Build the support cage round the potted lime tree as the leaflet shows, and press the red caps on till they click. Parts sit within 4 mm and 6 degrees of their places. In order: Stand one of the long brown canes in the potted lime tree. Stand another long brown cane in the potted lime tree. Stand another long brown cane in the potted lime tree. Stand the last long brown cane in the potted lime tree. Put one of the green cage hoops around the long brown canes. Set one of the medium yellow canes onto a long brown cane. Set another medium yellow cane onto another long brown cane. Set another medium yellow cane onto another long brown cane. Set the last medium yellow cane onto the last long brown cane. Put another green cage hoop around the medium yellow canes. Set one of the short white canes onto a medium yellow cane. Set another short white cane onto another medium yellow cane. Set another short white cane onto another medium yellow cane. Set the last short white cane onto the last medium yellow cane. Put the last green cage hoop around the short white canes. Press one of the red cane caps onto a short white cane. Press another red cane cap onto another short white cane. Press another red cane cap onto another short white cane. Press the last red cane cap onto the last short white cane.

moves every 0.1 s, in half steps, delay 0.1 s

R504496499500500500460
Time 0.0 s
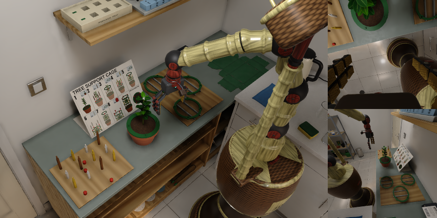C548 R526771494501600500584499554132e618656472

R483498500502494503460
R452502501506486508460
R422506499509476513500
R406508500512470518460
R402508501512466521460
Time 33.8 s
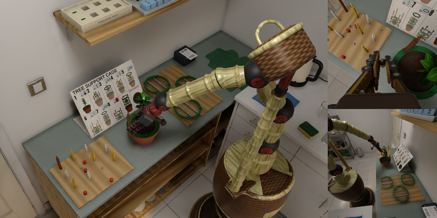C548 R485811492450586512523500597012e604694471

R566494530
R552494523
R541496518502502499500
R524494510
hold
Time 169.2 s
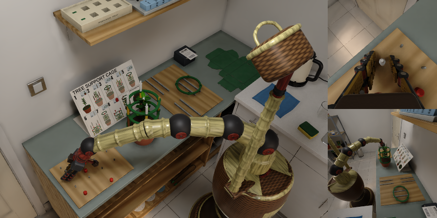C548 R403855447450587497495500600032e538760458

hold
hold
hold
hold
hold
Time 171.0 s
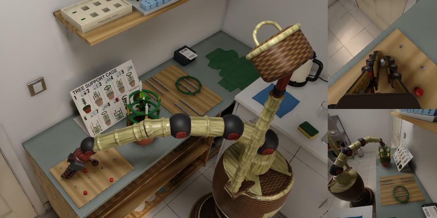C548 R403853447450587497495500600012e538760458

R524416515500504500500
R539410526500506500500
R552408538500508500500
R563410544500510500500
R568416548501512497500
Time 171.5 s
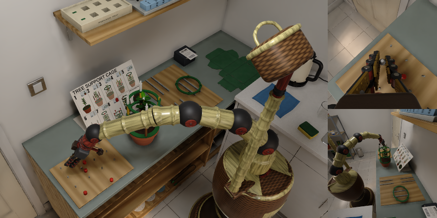C548 R411832453449586500499500600012e546742460

R571422549501512497500
R572424550501510497500
R575426554502510499500
R577426554502512499500
R579428553501512497500
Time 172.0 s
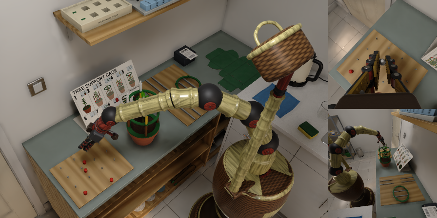C548 R429813466449586504509500600012e563721464

R579428553501510497500
R580432555501510497500
R580434555501512497500
R580434555501512497500
R582434554502510499500
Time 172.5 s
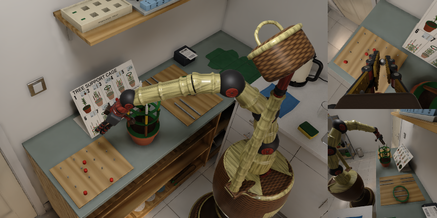C548 R448797479450586509518500598012e582705468

R583434552502510499500
R584434554502512499500
R584436554501512497500
R584438554501510497500
R584440554499510498500
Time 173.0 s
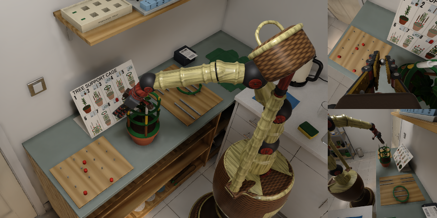C548 R469781492451586514527500596012e602694471

R587440555500512500500
R590446558502512499500
R592452558502512499500
R593468560501512497500
R592484561501512497500
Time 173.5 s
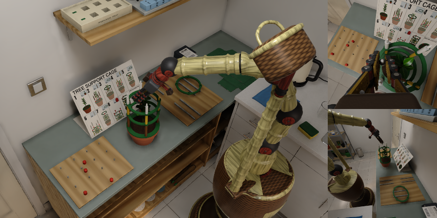C548 R490769506452586518536500593012e623688470

R587504557501510497500
R576516552502508499500
R563524544502506499500
R552528535
R539524526501504497500
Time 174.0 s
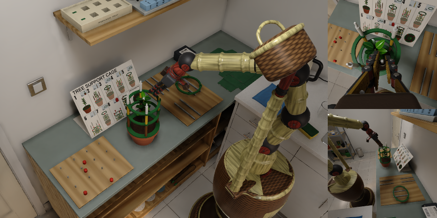C548 R509771519454586521542500591012e636687468

R531516520
R519506511
hold
hold
hold
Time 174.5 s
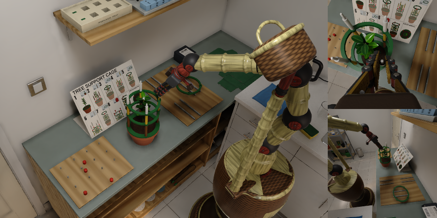C548 R514775523455586522543499590012e639687467

hold
hold
R503500501
R500504500
R500508500
R500508500
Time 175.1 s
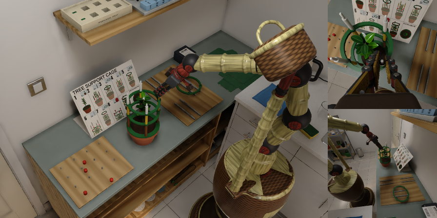C548 R514776523455587522543499590012e638687468

R503508501
R504508499
R504508499
R504508499
R503508498
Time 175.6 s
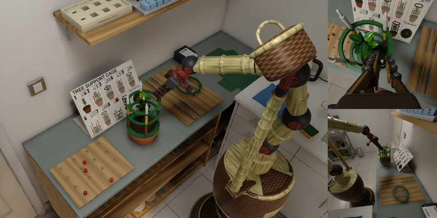C548 R513779523455587522543499590012e637688468

R502508499
R502508499
R504508499
R504506499
hold
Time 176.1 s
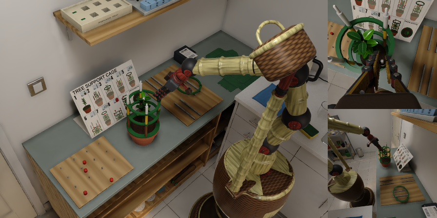C548 R513782523455586522543499590012e637688468

hold
R503500501500500500513
hold
hold
hold
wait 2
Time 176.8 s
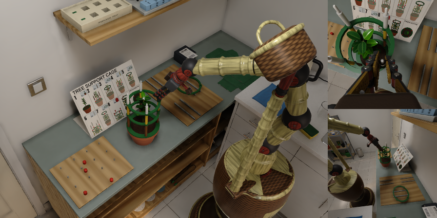C548 R514782523455587522543499590015e636688469

hold
hold
hold
hold
R524484489500500500507
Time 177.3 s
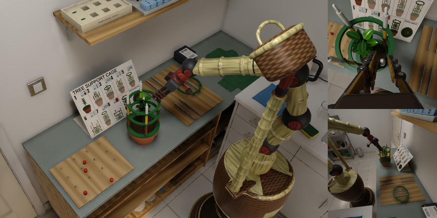C548 R514782523455586522543499590025e637688468

R545472482
R567468484501502502500
R574482499500504500500
R577500521500508500500
R577514542499510498500
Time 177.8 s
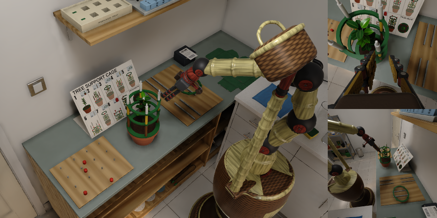C548 R526778521455586523544499590032e648688463

R574526564499510498500
R568532577500510500500
R561538584500510500500
R555538589502510499500
R552540592501510497500
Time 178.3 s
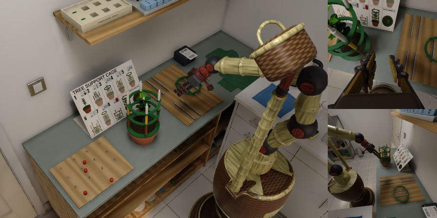C548 R543786538456586526551501586032e651689459

R551542594502510499500
R550544592502510499500
R550542592502512499500
R550542592502512499500
R550544592502510499500
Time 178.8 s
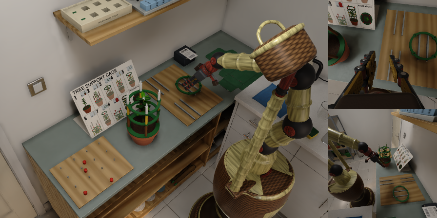C548 R555797561459586529558501581032e642689466

R550544592502510499500
R549546590502510499500
R549546590502510499500
R547548589502510499500
R547550589502510499500
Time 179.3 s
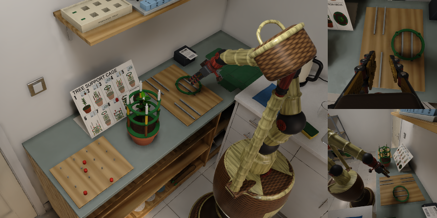C548 R566809584461587532564501576032e634693481

R547552589503510501500
R547552589503512501500
R546550587502512499500
R544550584502510499500
R541548583502508499500
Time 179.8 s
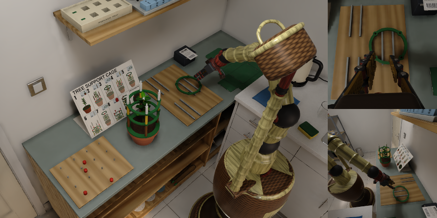C548 R578822606464587535571501571032e631699499

R539546575502508499500
R533540567
R527532554503506501500
R521524546
R512512525
